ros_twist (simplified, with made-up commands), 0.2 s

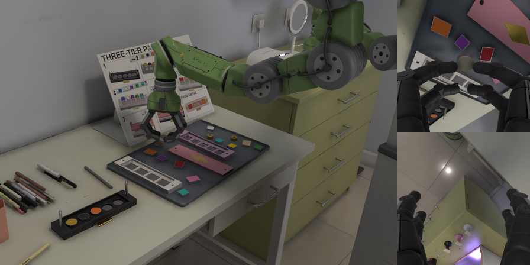R 436 -259 183, 0 0 -100, 60 80 0, 126, tips 18 -74 147, 18 74 147, -18 74 147, -18 -74 147. L 467 339 85, -9 8 -99, -69 -72 0, 20, tips 18 20 131, 18 -16 130, -18 -13 129, -18 13 129. Base. Camera -503 1012 695, 69 -57 -44, -61 -79 6

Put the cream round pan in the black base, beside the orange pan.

right_twist: {linear: {x: 0.000, y: 0.000, z: 0.000}, angular: {x: 0.00, y: 0.00, z: 0.00}}
right_gripper: {position: 0.126}
right_thumb: {thumb_x: 0.000, thumb_y: 0.000, thumb_z: 0.000}
right_index: {index_x: 0.000, index_y: 0.000, index_z: 0.000}
right_middle: {middle_x: 0.000, middle_y: 0.000, middle_z: 0.000}
right_ring: {ring_x: 0.000, ring_y: 0.000, ring_z: 0.000}
left_twist: {linear: {x: -0.093, y: 0.216, z: 0.013}, angular: {x: 0.01, y: -0.03, z: -0.54}}
left_gripper: {position: 0.005}
left_thumb: {thumb_x: 0.000, thumb_y: 0.000, thumb_z: 0.000}
left_index: {index_x: 0.000, index_y: 0.000, index_z: 0.000}
left_middle: {middle_x: 0.000, middle_y: 0.000, middle_z: 0.000}
left_ring: {ring_x: 0.000, ring_y: 0.000, ring_z: 0.000}
cmd_vel: {linear: {x: 0.000, y: 0.000}, angular: {z: 0.00}}
